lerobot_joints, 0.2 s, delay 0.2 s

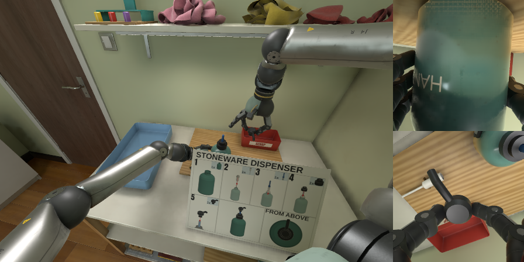R joints 152 51 -145 106 -78 27 95, 498 -403 266, 7 -5 -100, 81 58 3, 26, tips 0 -23 145, 23 82 144, 0 21 147, -23 82 144. L joints 67 1 -83 65 -32 14 -35, 550 -305 87, -3 -90 -43, 100 -3 -1, 87, tips 0 55 145, 23 -50 146, 0 -50 147, -23 -49 146. Torso joints 663. Base. Head -20 38. Camera 136 -32 623, 74 -27 -62, -34 -94 0
{"right_j1.pos": 151.8, "right_j2.pos": 51.0, "right_j3.pos": -145.2, "right_j4.pos": 105.6, "right_j5.pos": -78.3, "right_j6.pos": 27.4, "right_j7.pos": 95.0, "right_grip.pos": 21, "right_thumb_x.pos": 0.0, "right_thumb_y.pos": -23.0, "right_thumb_z.pos": 144.8, "right_index_x.pos": 23.0, "right_index_y.pos": 82.1, "right_index_z.pos": 143.7, "right_middle_x.pos": 0.0, "right_middle_y.pos": 20.6, "right_middle_z.pos": 146.7, "right_ring_x.pos": -23.0, "right_ring_y.pos": 82.1, "right_ring_z.pos": 143.7, "left_j1.pos": 66.8, "left_j2.pos": 0.6, "left_j3.pos": -82.9, "left_j4.pos": 64.6, "left_j5.pos": -32.1, "left_j6.pos": 14.1, "left_j7.pos": -35.2, "left_grip.pos": 69, "left_thumb_x.pos": 0.0, "left_thumb_y.pos": 55.2, "left_thumb_z.pos": 145.0, "left_index_x.pos": 23.0, "left_index_y.pos": -50.2, "left_index_z.pos": 146.5, "left_middle_x.pos": 0.0, "left_middle_y.pos": -49.7, "left_middle_z.pos": 146.6, "left_ring_x.pos": -23.0, "left_ring_y.pos": -49.1, "left_ring_z.pos": 146.4, "t1.pos": 663.3, "forward.pos": 0.0, "left.pos": 0.0, "turn_left.pos": 0.0, "pan.pos": -20.1, "tilt.pos": 37.8}

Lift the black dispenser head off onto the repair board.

{"right_j1.pos": 150.3, "right_j2.pos": 62.9, "right_j3.pos": -147.9, "right_j4.pos": 102.1, "right_j5.pos": -81.5, "right_j6.pos": 17.2, "right_j7.pos": 70.6, "right_grip.pos": 8, "right_thumb_x.pos": 0.0, "right_thumb_y.pos": -1.8, "right_thumb_z.pos": 136.8, "right_index_x.pos": 23.0, "right_index_y.pos": 78.5, "right_index_z.pos": 144.7, "right_middle_x.pos": 0.0, "right_middle_y.pos": -11.6, "right_middle_z.pos": 131.6, "right_ring_x.pos": -23.0, "right_ring_y.pos": 78.5, "right_ring_z.pos": 144.7, "left_j1.pos": 66.7, "left_j2.pos": 0.6, "left_j3.pos": -83.0, "left_j4.pos": 64.6, "left_j5.pos": -32.1, "left_j6.pos": 14.2, "left_j7.pos": -35.3, "left_grip.pos": 57, "left_thumb_x.pos": 0.0, "left_thumb_y.pos": 28.8, "left_thumb_z.pos": 143.6, "left_index_x.pos": 23.0, "left_index_y.pos": -34.4, "left_index_z.pos": 145.8, "left_middle_x.pos": 0.0, "left_middle_y.pos": -34.9, "left_middle_z.pos": 145.8, "left_ring_x.pos": -23.0, "left_ring_y.pos": -35.2, "left_ring_z.pos": 145.9, "t1.pos": 663.3, "forward.pos": 0.0, "left.pos": 0.0, "turn_left.pos": 0.0, "pan.pos": -19.9, "tilt.pos": 37.9}
